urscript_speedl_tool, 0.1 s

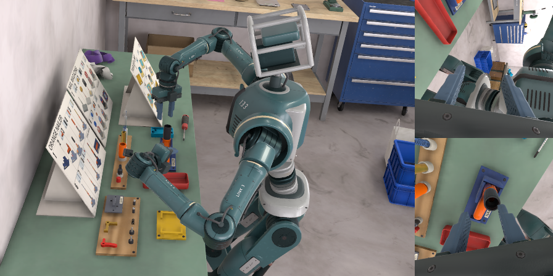R -60 977 1917, 0 100 0, 77 0 63, 42. L -23 933 1520, 40 37 84, 41 -89 19, 55. Base. Camera 1961, 5 48 87, 99 -11 0

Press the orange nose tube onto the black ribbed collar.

speedl(in_tool([0.047, -0.190, 0.038, 0.00, 0.00, 0.00]), a=5) # right
rq_move(158) # right
speedl(in_tool([0.000, 0.000, 0.000, 0.00, 0.00, 0.00]), a=5) # left
rq_move(127) # left
set_base([0.000, 0.000, 0.00])
